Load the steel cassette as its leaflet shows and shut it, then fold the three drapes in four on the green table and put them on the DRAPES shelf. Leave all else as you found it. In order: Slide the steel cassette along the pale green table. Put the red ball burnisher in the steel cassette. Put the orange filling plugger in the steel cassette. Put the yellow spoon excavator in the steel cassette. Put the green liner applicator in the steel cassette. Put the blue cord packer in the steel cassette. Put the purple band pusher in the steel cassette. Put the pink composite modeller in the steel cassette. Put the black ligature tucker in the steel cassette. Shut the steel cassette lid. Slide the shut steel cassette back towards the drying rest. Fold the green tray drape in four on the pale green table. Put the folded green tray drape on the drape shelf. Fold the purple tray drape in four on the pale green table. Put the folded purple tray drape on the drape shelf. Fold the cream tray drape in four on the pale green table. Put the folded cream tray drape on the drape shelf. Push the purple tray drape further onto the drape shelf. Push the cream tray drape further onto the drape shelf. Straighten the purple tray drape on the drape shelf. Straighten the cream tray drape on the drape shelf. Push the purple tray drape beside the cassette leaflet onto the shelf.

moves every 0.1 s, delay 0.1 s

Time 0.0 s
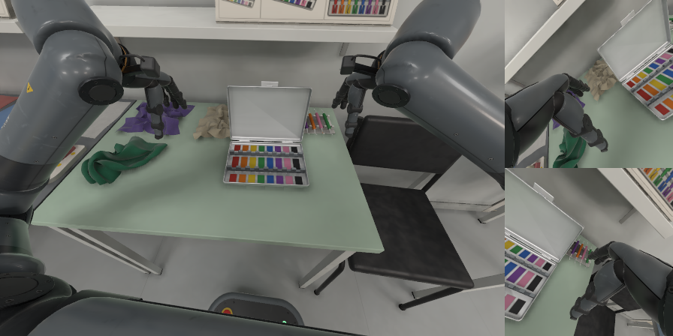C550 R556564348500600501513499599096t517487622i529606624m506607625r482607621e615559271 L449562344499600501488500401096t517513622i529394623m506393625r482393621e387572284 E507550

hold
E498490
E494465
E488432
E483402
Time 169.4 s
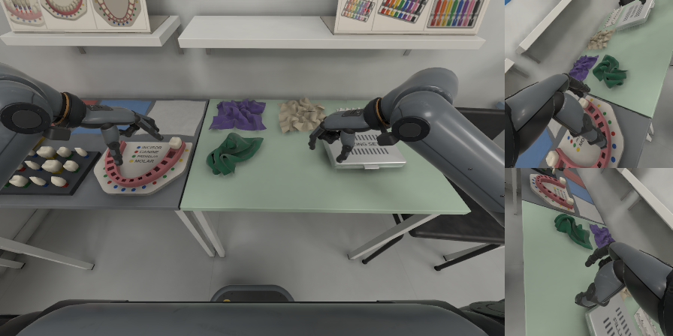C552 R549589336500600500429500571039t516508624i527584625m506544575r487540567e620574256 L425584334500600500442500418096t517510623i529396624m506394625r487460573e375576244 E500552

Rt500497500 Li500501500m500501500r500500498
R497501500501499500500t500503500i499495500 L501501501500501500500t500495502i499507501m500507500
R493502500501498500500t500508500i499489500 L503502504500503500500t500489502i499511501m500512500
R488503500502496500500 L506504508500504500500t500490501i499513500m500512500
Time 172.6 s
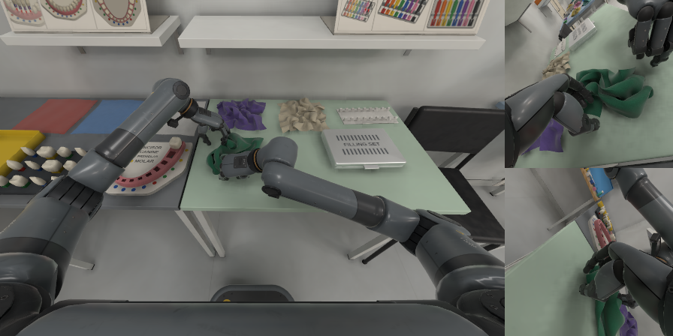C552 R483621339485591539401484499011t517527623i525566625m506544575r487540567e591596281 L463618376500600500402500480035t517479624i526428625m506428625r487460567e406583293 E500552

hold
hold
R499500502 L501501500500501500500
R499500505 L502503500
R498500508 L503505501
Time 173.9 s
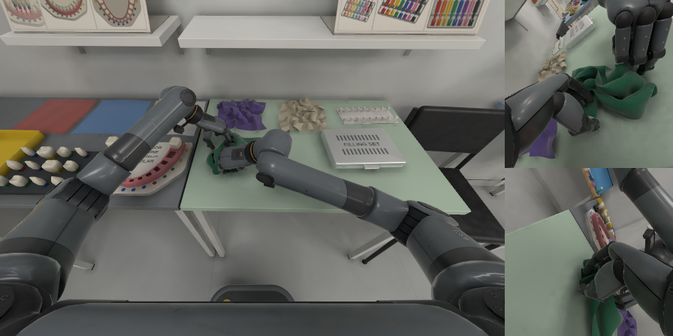C552 R480622347485590540401485499011t517527623i525566625m506544575r487540567e587595285 L466624376500600500402500481035t517479624i526428625m506428625r487460567e409585293 E500552

hold
Ri500499500
R500499500t500504500i500495500
R500498500
Rt500504500i500495500
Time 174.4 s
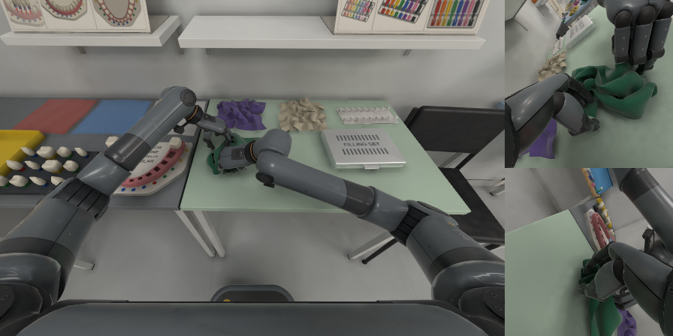C552 R480622347485590540401485499008t517529623i525563625m506544575r487540567e587595285 L466624376500600500402500481035t517479624i526428625m506428625r487460567e409585293 E500552

Rt500504500i500495500
Rt500504500i500495500
Rt500504500i500495500
Rt500504500i500495500
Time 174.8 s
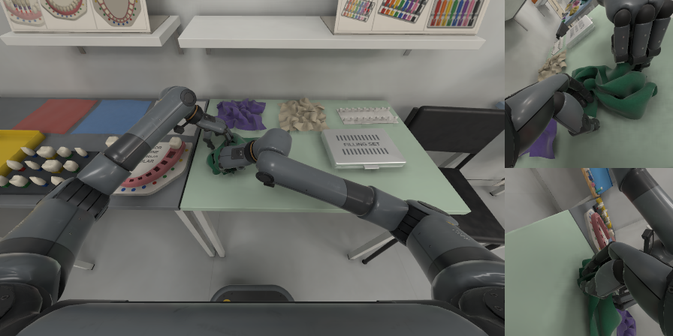C552 R480622347485590540401485499000t517534623i524557625m506544575r487540567e587595286 L466624376500600500402500481035t517479624i526428625m506428625r487460567e409585293 E500552

Rt500504500i500494500
Rt500504500i500494499
Rt500504500i500494498
Rt500505500i500495498
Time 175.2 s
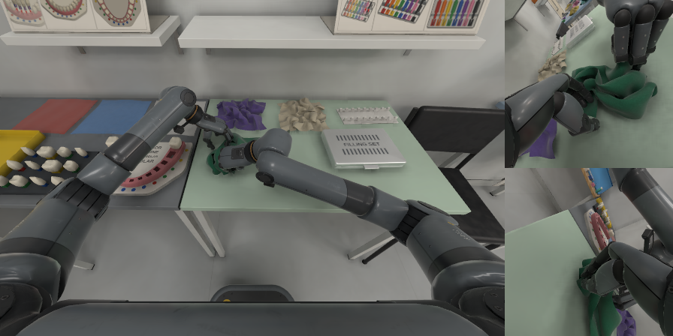C552 R480622347485590540401485499000t517537624i524552625m506544575r487540567e587595286 L466624376500600500402500481035t517479624i526428625m506428625r487460567e409585293 E500552

Rt500506500
Rt500507499
Rt501509497i499493498m500500499r500500499
Rt503519493i499483493m500500497r500500497
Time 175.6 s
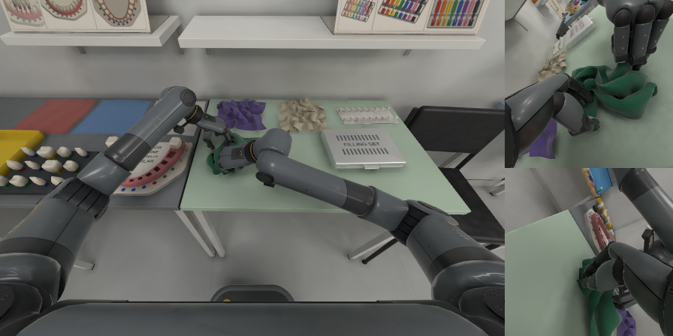C552 R480622347485590540401485499000t516539625i524552625m506544575r487540567e587595286 L466624376500600500402500481035t517479624i526428625m506428625r487460567e409585293 E500552

Rt504527488i498474487
Rt505528487i498473485m500500497r500500497
Rt505527488m500500497r500500497
Rm500500497r500500497
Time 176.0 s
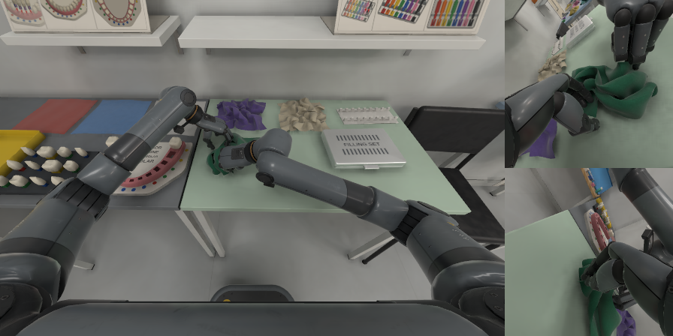C552 R480622347485590540401485499000t512546622i523546623m506544572r487540564e587595286 L466624376500600500402500481035t517479624i526428625m506428625r487460567e409585293 E500552

Rt509519491i499484490m500500497r500500497
Ri499489493m500500497r500500497
hold
Rm500500497r500501497 L500502500
L500504500
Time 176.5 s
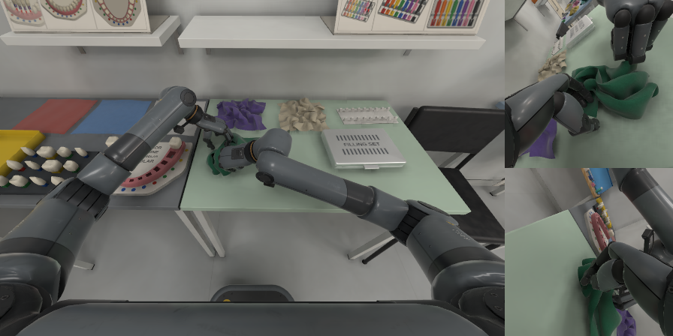C552 R480622347485590540401485499000t512552619i523537619m506546570r487540560e587595286 L466624376500600500402500481035t517479624i526428625m506428625r487460567e409585293 E500552

Rm500500497 L501505500
Rr500501499 L500500500
Rm500500497 Lt500499500
Rr500501499
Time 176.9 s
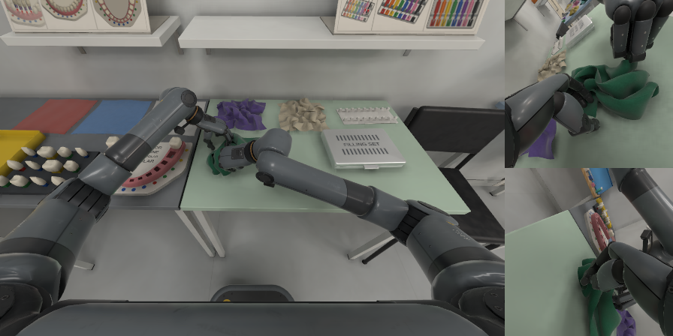C552 R480622348485590540401485499000t512552619i523537619m506547568r487542557e587595286 L466625376500600500402500481035t517479624i526428625m506428625r487460567e409585294 E500552

hold
hold
Rm500499498
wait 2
L500501500
L500502500t500497500i500503500m500503500
Lt500495500i500505500m500505500
Lt500495500m500505500
